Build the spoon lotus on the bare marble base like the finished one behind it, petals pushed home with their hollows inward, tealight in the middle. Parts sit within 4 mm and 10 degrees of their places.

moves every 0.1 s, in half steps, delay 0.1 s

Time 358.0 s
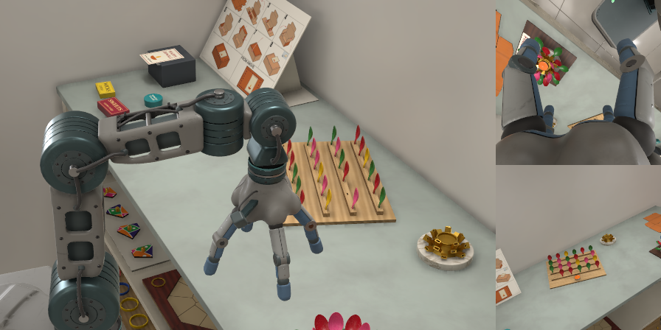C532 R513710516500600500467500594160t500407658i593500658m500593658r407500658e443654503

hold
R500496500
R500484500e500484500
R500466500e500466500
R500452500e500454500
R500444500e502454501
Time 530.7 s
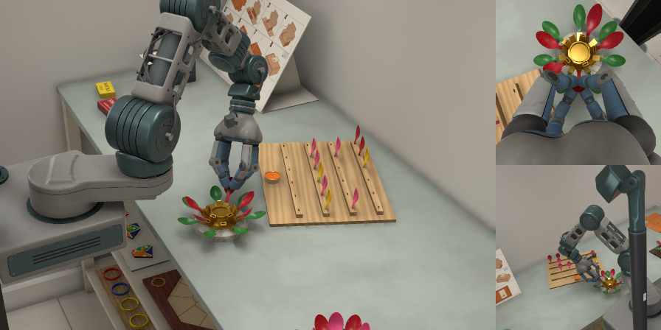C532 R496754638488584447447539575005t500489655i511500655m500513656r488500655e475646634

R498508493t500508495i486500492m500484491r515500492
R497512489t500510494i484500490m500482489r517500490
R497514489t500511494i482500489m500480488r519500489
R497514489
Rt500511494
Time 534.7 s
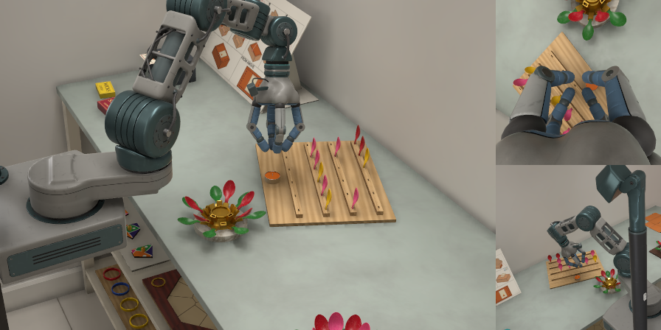C532 R527740663504594467495533594027t500477657i523500657m500523657r477500657e480649639

R614498571537556459500
R614500571539556461500e535534500
R614504571539552466500e539542503
R614508571540548470500e543548511
R614512571537542475500e544560521
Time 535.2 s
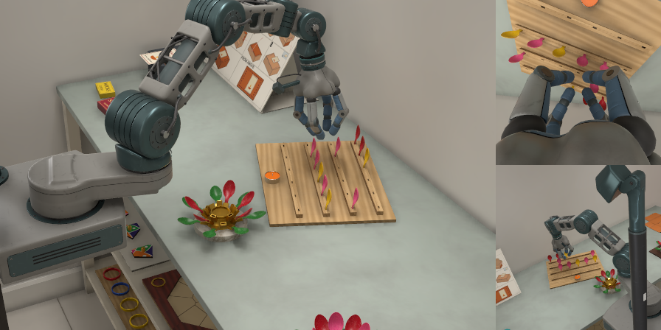C532 R556740682523597492545496589028t500477657i523500657m500523657r477500657e490659642

R606520565531536480500e543572531
R581534545522524488500e535566523
R551540526515512492500e528552512
R524526509
hold
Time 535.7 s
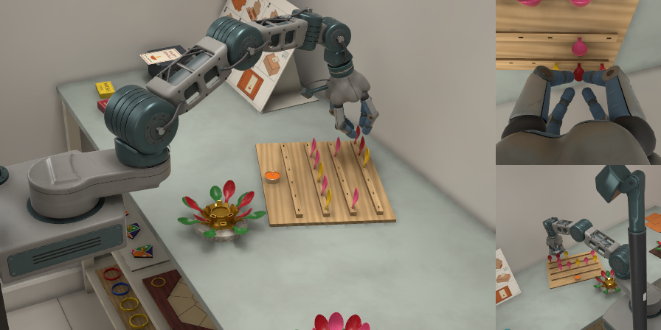C532 R574747692532595503560478577028t500477657i523500657m500523657r477500657e497673647

hold
hold
R502504501
R512514501
R520524502500502500500
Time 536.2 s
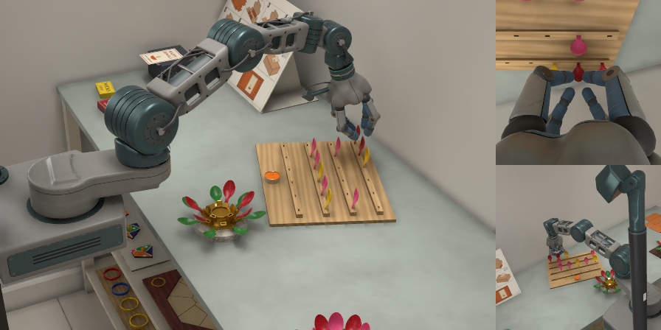C532 R575748692532595503560477577028t500477657i523500657m500523657r477500657e498674648

R516532501
R506532502t500504500i495500500m500495500r505500500
R500524500
R500518500t500504500i495500500m500495500
R500510500t500505500i495500500m500495500r505500500
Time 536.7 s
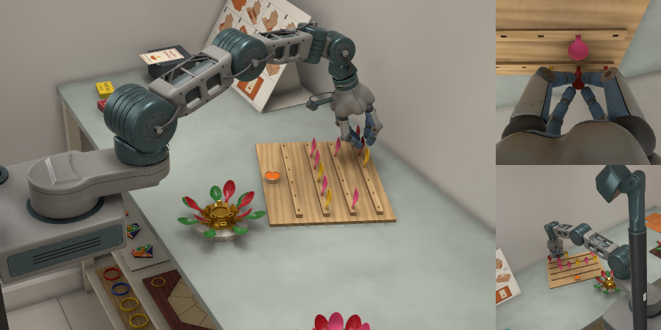C532 R577755693532595503560477576020t500480657i519500657m500519658r481500657e500680649

Rt500501500i497500499m500497499r503500499
R500502500t500504498i493500497m500492497r507500497
Rt500504498i493500497r507500497
Rt500503499i495500498m500495498r505500498
hold
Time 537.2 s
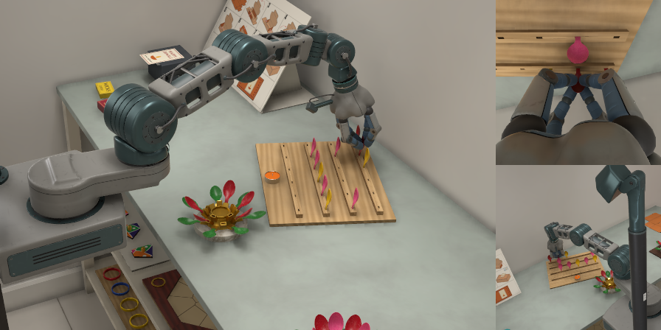C532 R577756693532595503560477576011t500485656i514500656m500514656r485500656e500680649

R496498499
R490496499
R490492499i496500498m500496498
R492486500t500502499r504500498
R496474499
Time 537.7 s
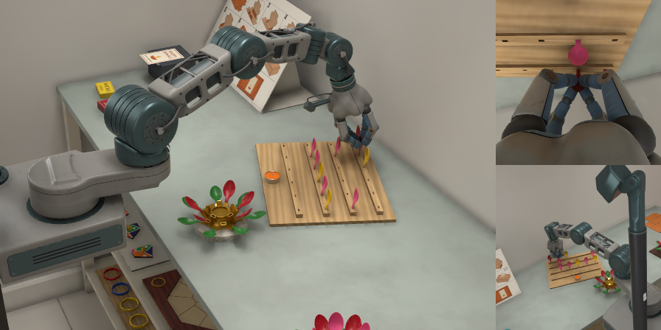C532 R575754693532595503560477576010t500485656i514500656m500514656r486500656e499677648

R498462499m500496498
R498452499r504500498
R496444499498498499500i496500498
R484432491496492501500m500495498r505500498
R463424483489484501500
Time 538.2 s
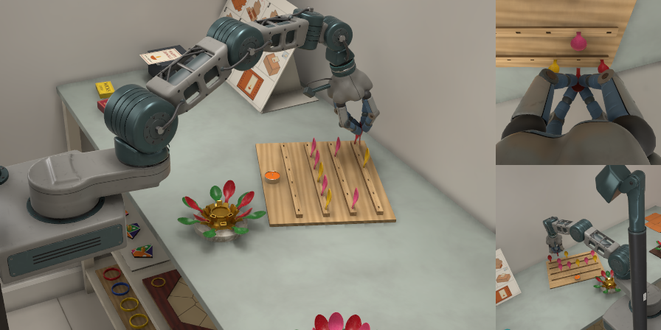C532 R574741692532595503558478578010t500485656i514500656m500514656r486500656e496670647

R427436464481472501500t500502499i495500498
R398460451473460500500m500495497e436408450
R383478438466448502500r505500497
R379488437461442505500
R378494441457436506500t500503499
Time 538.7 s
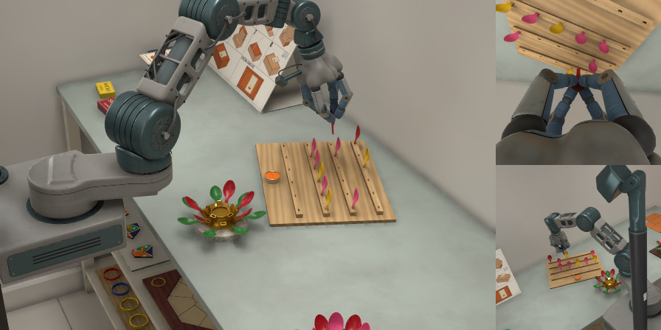C532 R549731679533594493525499597010t500485656i513500656m500514656r486500656e481648636

R378496441453432509500m500495498r505500498
R378498439452430513500
R380504439451428517500
R380508441450428521500t500502499
R378510441449428523500
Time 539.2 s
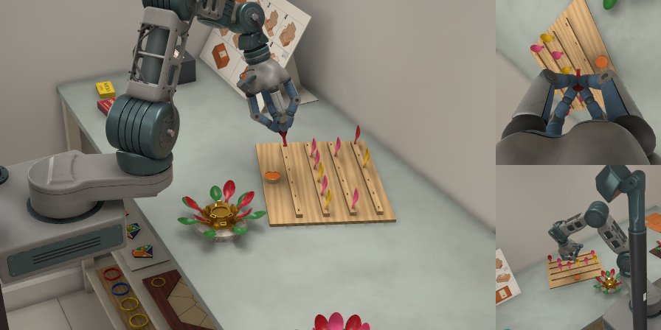C532 R518731663534591476462537585009t500486656i513500656m500514656r486500656e465637628

R378512441451432523500
R380516439453436524500
R382522440455440526500
R385532439459444527500
R401552441463452525500e474506505
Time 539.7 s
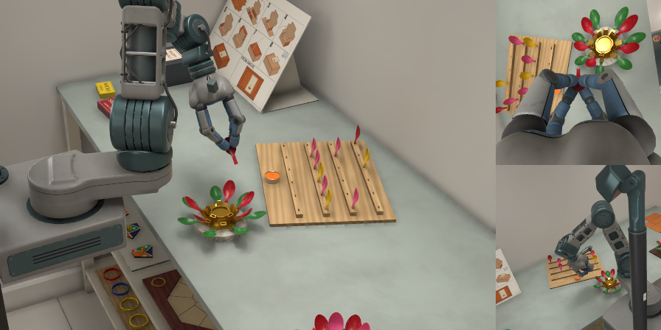C532 R488735647535585460418548531009t500486656i513500656m500514656r486500656e453633624

R424570446468462522500
R459574461478476517500
R488566478488486511500
R499540489
hold
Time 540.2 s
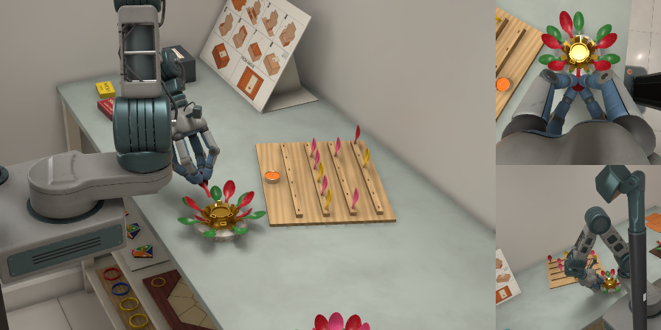C532 R478751637534581453409541505009t500486656i513500656m500514656r486500656e450637632

hold
hold
hold
R503502497505498506500
R504506493508498509500
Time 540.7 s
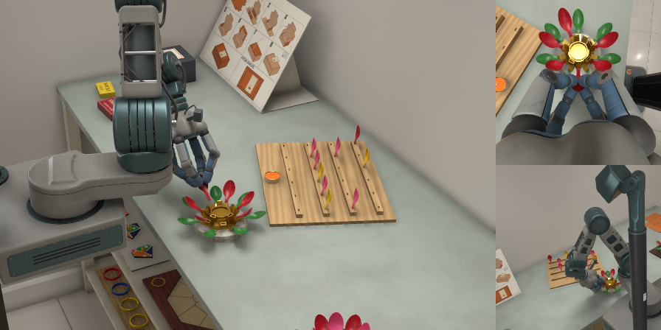C532 R478751637533583455408540506009t500486656i513500656m500514656r486500656e451637631

R505506491
R504506495
R502506499e502504492
R503506497e502508492
R504506495
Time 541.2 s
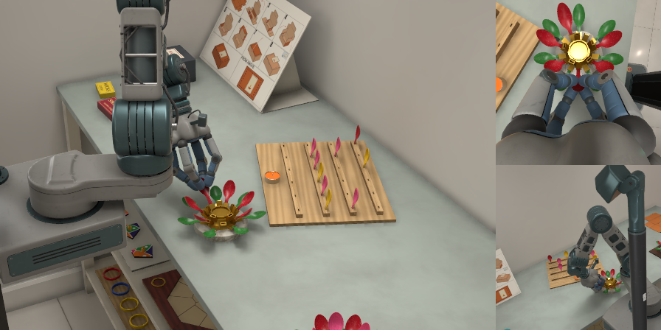C532 R479753636531585457407537506009t500486656i513500656m500514656r486500656e452638628

R503506497
hold
hold
R503502497498504499500t500503498i494500497m500492496r507500496
R505504497498508499500t500508496i487500493m500485492r514500492
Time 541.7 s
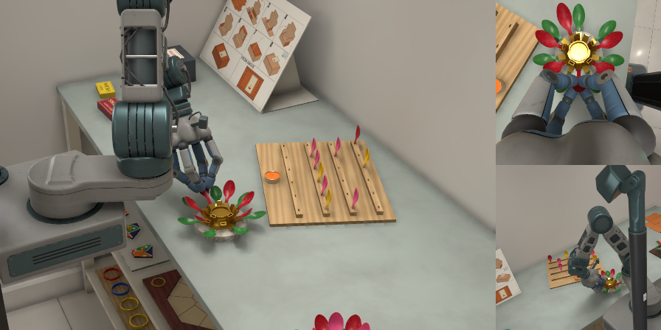C532 R479754636531584456408537507009t500486656i512500656m500514656r487500656e453638628

R507506498t500511493i482500488m500479487r519500488
R506506495i482500489
R506508493t500510495
R507512492t500509495i484500490m500481488
R507514490
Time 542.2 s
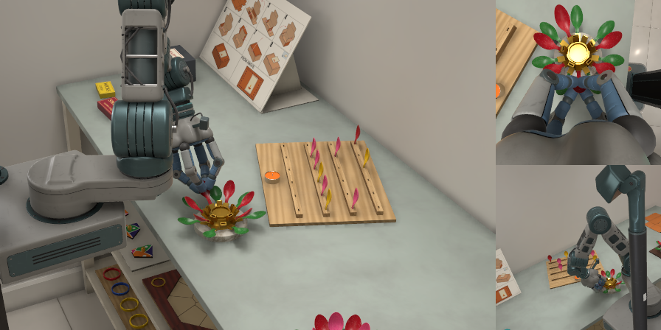C532 R480755635530584455408538509006t500488654i510500654m500513656r488500655e453639630

R507514490m500480488r518500489
R509512490
hold
R506508493
hold
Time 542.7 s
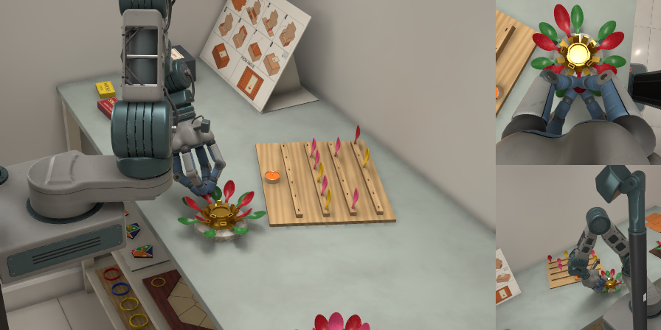C532 R481756634530584455408538509006t500488654i510500654m500513656r488500655e454639630

hold
R502500501
hold
hold
R500502500
R500500500500500500500
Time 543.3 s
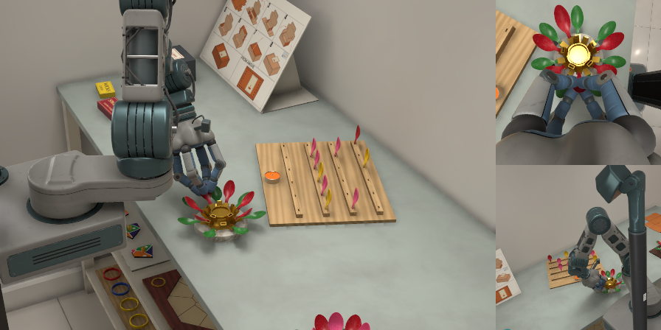C532 R481755634530584454408538509006t500488654i509500654m500513655r488500655e454639630

hold
hold
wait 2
R500502500t500505498i492500496m500490495r509500495
R501506496t500499500i501500500m500501500r499500500
Rt500498500i502500500m500501500
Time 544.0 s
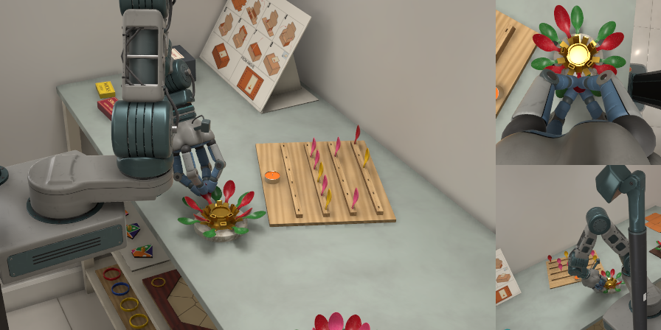C532 R481755635530584454408538509008t500488655i510500654m500514656r488500655e454639630

Rr499500500
hold
Rm500499499
R500498500t500501500i499500500
R499492502m500498499r502500499
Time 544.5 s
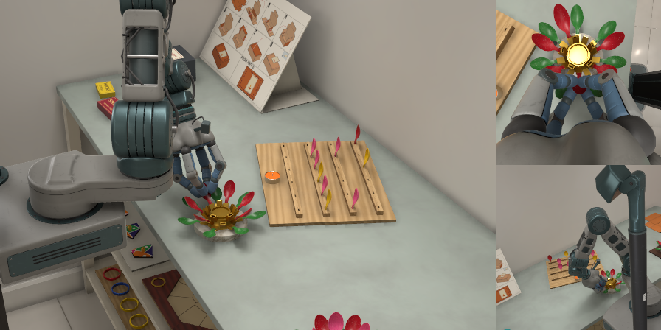C532 R481756634530584454408538509011t500486654i512500654m500516656r485500656e454639630

R495482509
R489472516
R495458525502502499500t500496500i503500500m500502499r498500499
R508444536506506495500t500497500i503500499r497500499
R538446549512518489500t500495501i506500501m500505501r494500501
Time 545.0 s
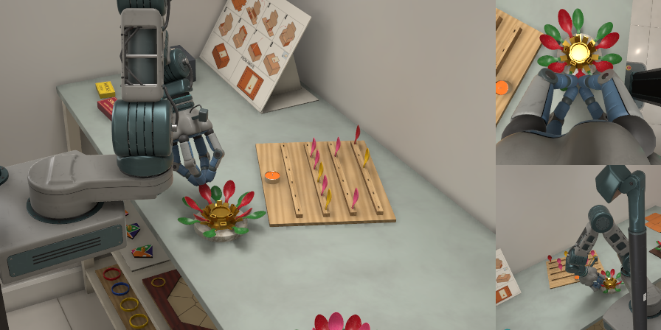C532 R481747639530584456409539512014t500484655i514500654m500517655r485500654e453636626

R571462565520530483500t500495502i507500502m500505501r494500502
R594478576526542476500t500495502i507500502m500505501r494500502
R604488577533550472500t500496502i506500502m500504501r495500502
R605492575538556470500
R608494574543562469500t500498501m500501501
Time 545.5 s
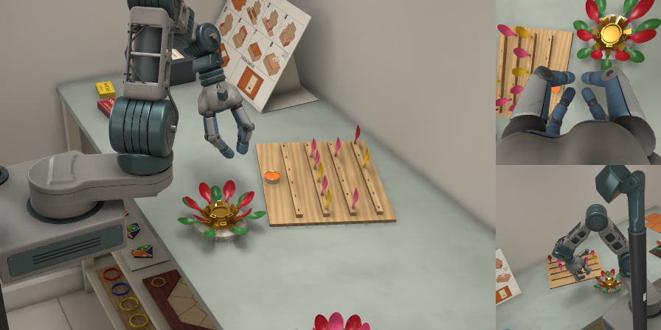C532 R503741658532588465430546554026t500478657i522500657m500523657r478500657e460639632

R607496576545566469500
R607498576548568471500
R608500574550570473500e546536520
R608500574551570476500
R608502574552570480500
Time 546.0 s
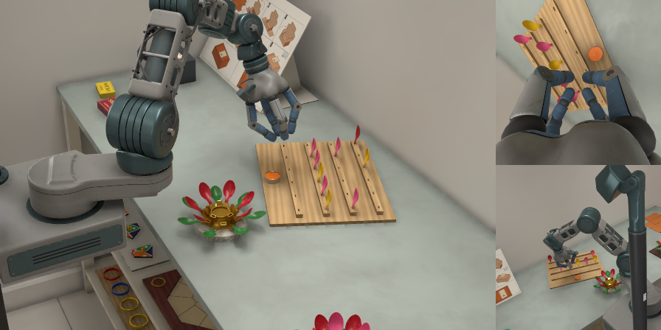C532 R530740678536591482488524596028t500477658i523500657m500523657r477500657e472647640

R605504575551568484500
R607506576548564485500
R608506574547560489500
R606510573542554492500
R604514571537546494500
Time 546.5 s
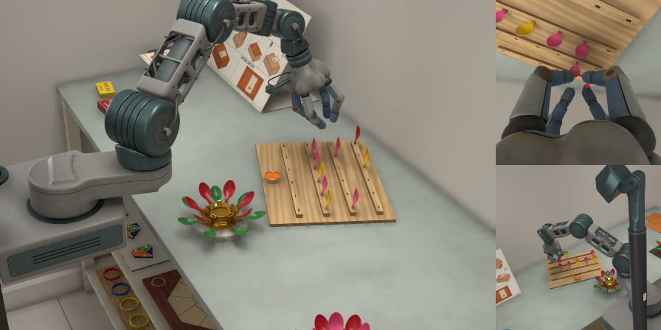C532 R557741698540592498543484589028t500477658i523500657m500523657r477500657e485662650

R589524560529534494500
R566534538518520495500
R539532518511510497500
R517518507
hold
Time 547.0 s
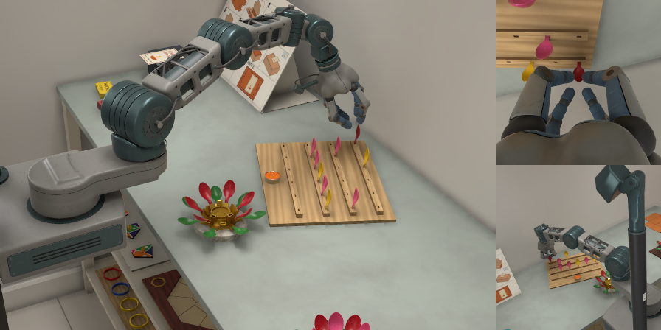C532 R572748707542591504558470576028t500477658i523500657m500523657r477500657e492678658

hold
hold
R516514503
R529524502498500499500
R522534502
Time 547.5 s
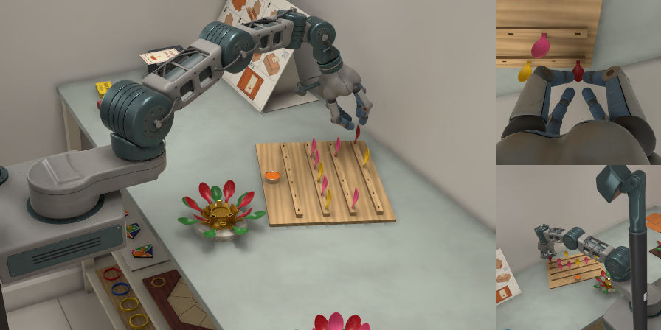C532 R575750707542591504558470576028t500477658i523500657m500523657r477500657e493683660

R508532502t500505500i496500501m500495500r504500500
R501524498
R500518500t500505500m500495500r504500500
R499510502t500504500i495500500m500495500r504500500
Rt500501499i498500499m500498499r501500499
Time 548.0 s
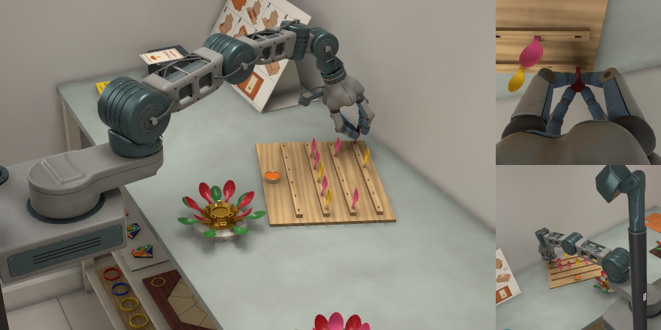C532 R575756707542591503557471576017t500482658i519500658m500518658r481500657e493688661

Rt500504498i493500497m500494497r506500498
Rt500504498i493500497m500494497
Rt500503499i495500498m500496499r504500499
Ri497500499
R496500499t500502499m500496498r504500498
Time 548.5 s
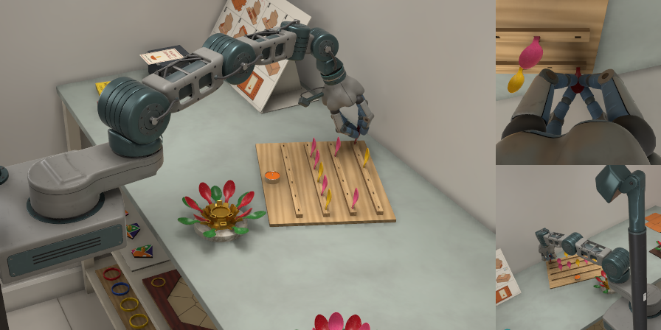C532 R575756707542591503557471576011t500485656i514500656m500515657r484500657e493687661

R492498500t500503499i497500499
R490492499
R490486499e497484489
R494474500
R498464499
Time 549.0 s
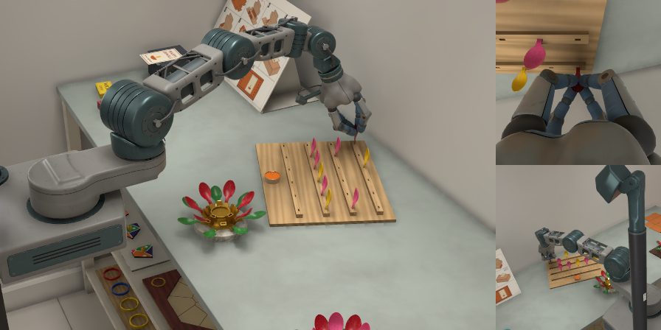C532 R573753707542591503557470576009t500486656i514500656m500514656r485500656e493683659

R500452500
R497444497m500497499
R489430482503504503500
R475424463509508505500
R461440436514514508500i497500498
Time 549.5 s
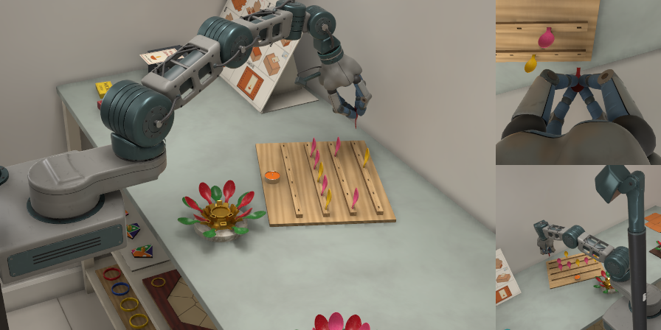C532 R571737704541591505560469574009t500486656i514500656m500514656r485500656e491671654

R445466417517520511500i496500498m500496498r504500498e486412379
R433486403521524514500t500502499i495500498m500495498r505500498
R424494392526530518500i495500498
R420498384531534522500
R418502384532538526500
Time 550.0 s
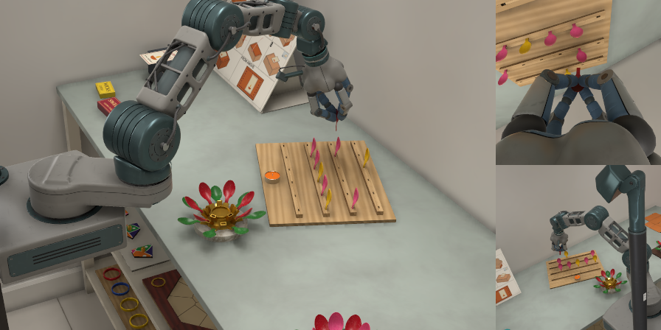C532 R554732679533593515578464551008t500487656i513500656m500514656r485500656e485649620

R418504382533540531500t500502499m500495497
R418506384532542532500
R420508382532544534500
R420510384530544538500
R420512384528544540500
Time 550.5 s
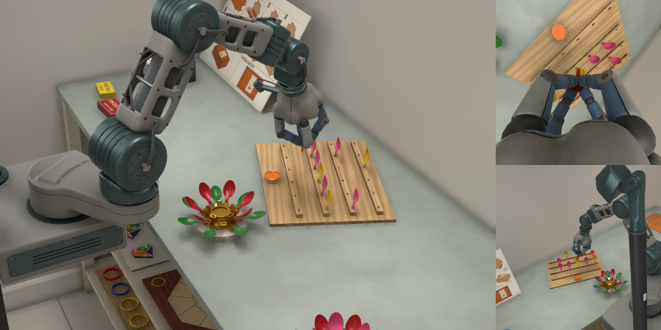C532 R533734649517593532598480508008t500487656i513500656m500514656r485500656e474637589

R420514384526542539500
R420516384523542540500
R420516384523540540500
R420520384520536539500
R419522386518532539500e473506423
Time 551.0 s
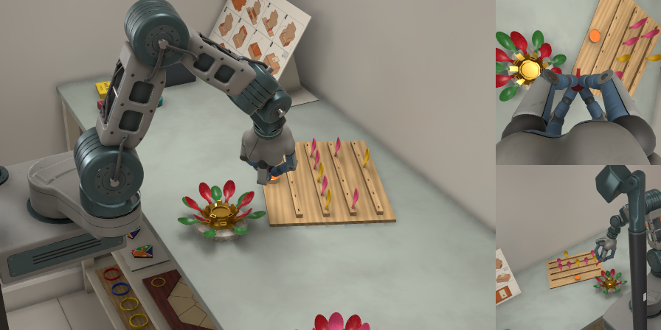C532 R513738619501588548595515472008t500487656i513500656m500514656r485500656e464634566

R420528391514530536500
R421538395512526531500
R435550422509518526500
R460558465506512516500i497500498m500496498r504500498
R485550495502506509500i496500498r505500498
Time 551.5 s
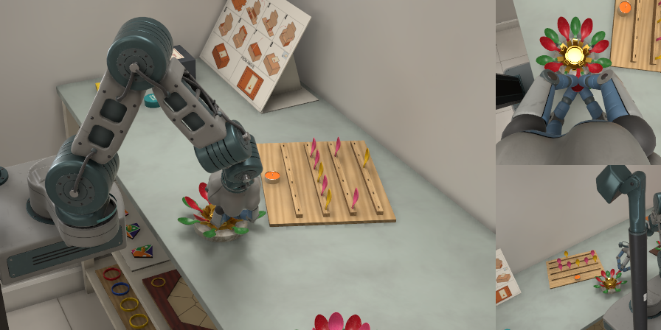C532 R495748598491582557581540456008t500487656i513500656m500514656r485500656e464638552

R494526505i497500498r504500498
Rt500501500m500497499r503500499
Ri498500499
hold
Rm500497499
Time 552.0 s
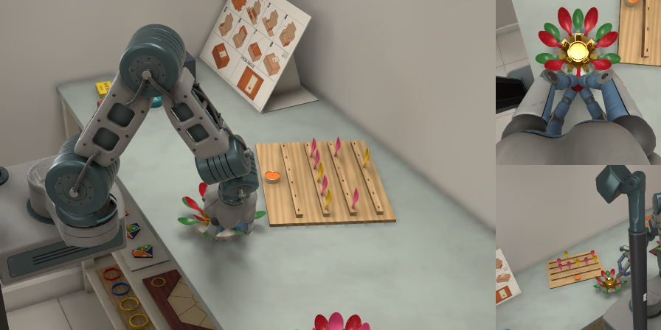C532 R495751599490582557580541456008t500487656i513500656m500514656r485500656e466639552

R501500502489494501500
R502498507481488501500
R502500509484492499500
R500502506
R499506504
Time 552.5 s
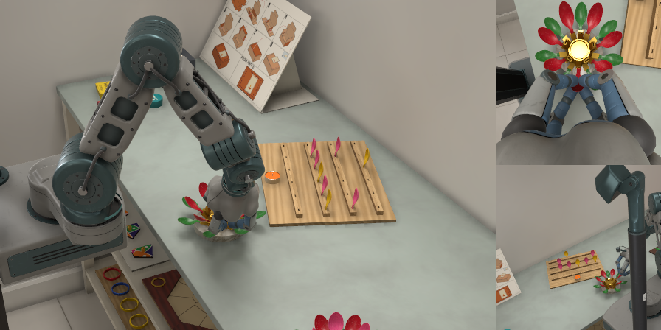C532 R495752600488587548582536456008t500487656i514500656m500514656r485500656e465637557

R499506504
R499506504
R499506504
R501506504
R501504504
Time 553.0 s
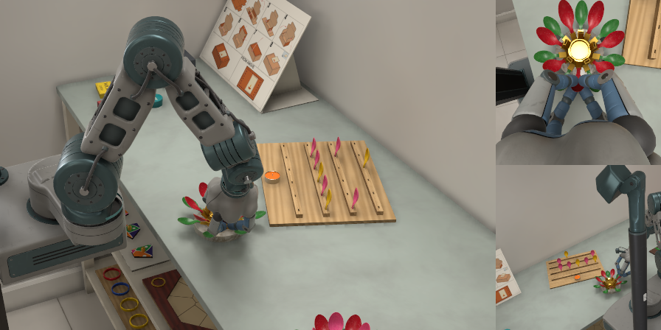C532 R495753601487587548582536456008t500487656i514500656m500514656r485500656e467638557

R499502504
hold
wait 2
Rt500504498i492500496m500492496r508500496
R499502502t500507496i487500493m500487493r513500493
R501504504t500507496m500486493r514500493
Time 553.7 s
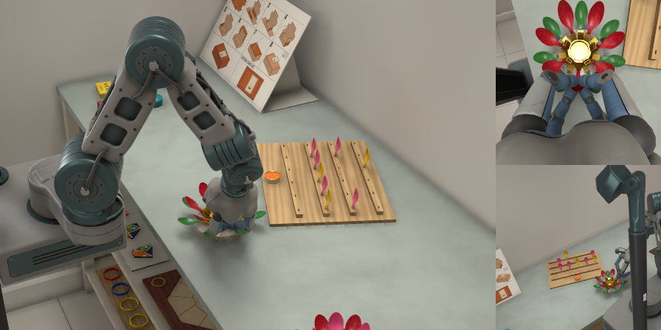C532 R494753601488587548582536456006t500488656i512500656m500513656r486500656e467638558

R501506504m500487493r513500493
R500508506t500507496i487500492m500486492r514500492
R498508508t500508496i485500491m500484491r516500491
R497510510t500509495i483500489m500482489r518500489
R497510510i482500489r519500489
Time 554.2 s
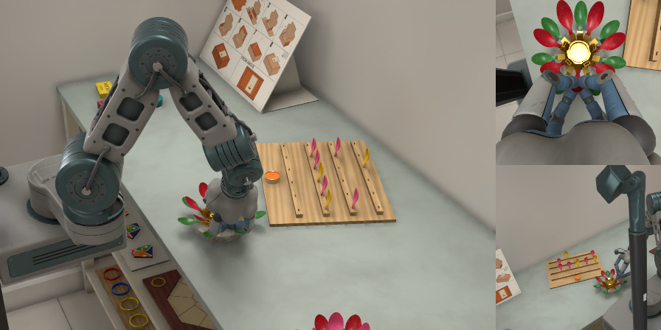C532 R494755602488587549582536456003t500490654i512500655m500512655r486500655e469639559

R498508506500500500500
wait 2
Rt500507496i484500491m500484490r517500490
Rt500500499i494500497m500493496r508500496
R499504504t500493503i504500502m500504501r498500501
R499502504500500500500t500490504i508500503m500507502r494500502
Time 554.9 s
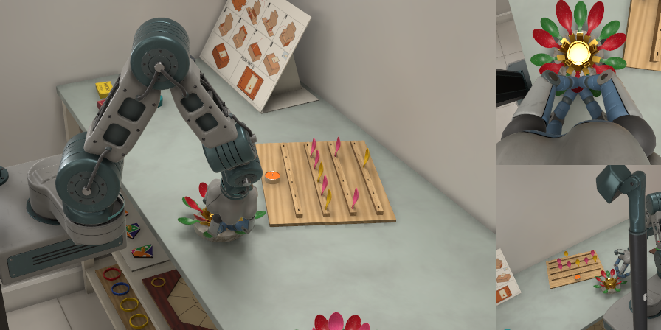C532 R494755603488586549582536456004t500490654i512500655m500512655r486500656e469639559

Rt500490504i509500503m500508502r494500502
R499500502i508500502m500506502r495500502
R499494496t500498501i503500501m500502501r498500501
R500488492t500501500
R503476484i499500500
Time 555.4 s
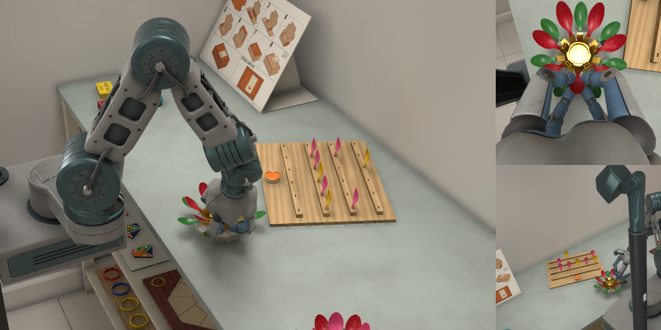C532 R494755603488586549582536456022t500479658i521500658m500520658r480500658e468638558

R507466483t500495500i505500500m500505500r495500500
R513448498499494496500t500487500i513500500m500513500r487500500
R520438523495486490500
R533450566491468481500
R542474606485450473500
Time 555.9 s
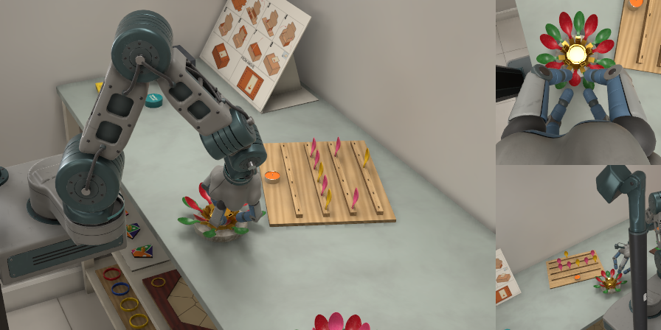C532 R498743603489588546587531461043t500469658i531500658m500531658r469500658e460634561

R548492627482436468500
R547498631479428467500
R543502628476422468500e546518599
R545508628476418470500
R545512628476418474500
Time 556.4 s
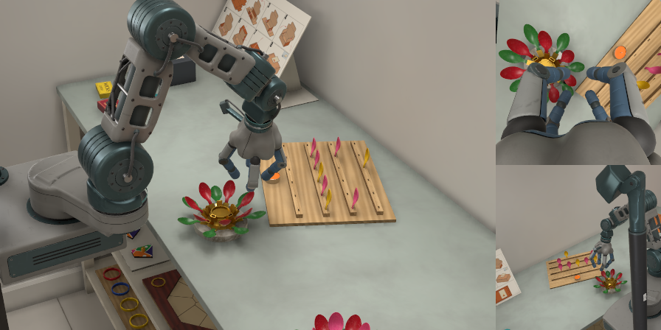C532 R509741635493597524598503519046t500467658i533500658m500533658r467500658e471637586

R543518628477422479500
R542532619477430485500
R536546603480442490500
R524558566485460494500
R513558527493478496500
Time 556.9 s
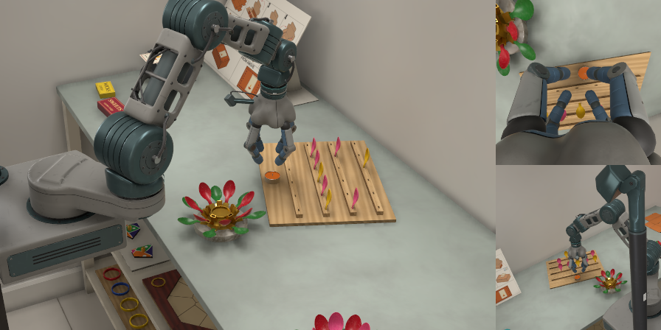C532 R519749665498600502568500573047t500467658i533500658m500533658r467500658e482648617

R506538502
hold
R501502498501500498500
R499500498
hold
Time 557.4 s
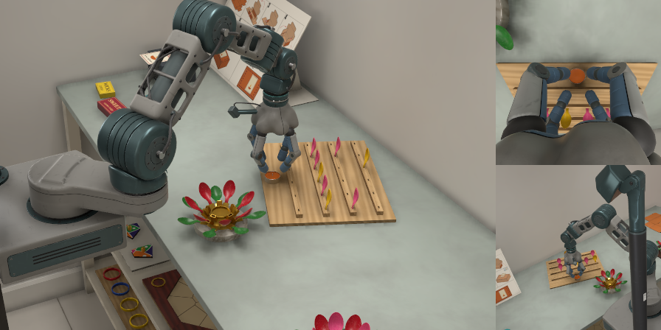C532 R520756666500600500564500577047t500467658i533500658m500533658r467500658e483651619

hold
hold
R502514499
R504526495
R501534496
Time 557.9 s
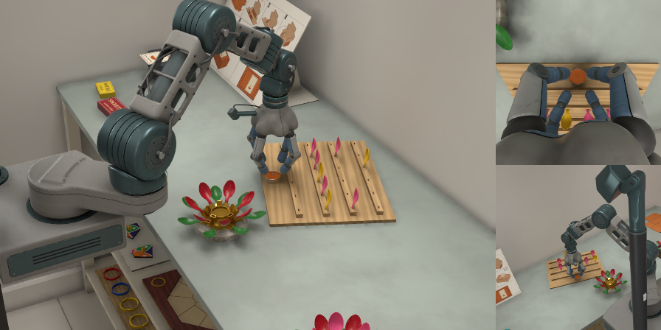C532 R521758666500600500564500577047t500467658i533500658m500533658r467500658e484652619

R501530498
R500526500
R500522500t500505500i495500500m500495500r505500500
Rt500505498i494500498m500494498r506500498
Rt500504500i495500500m500496500r504500500
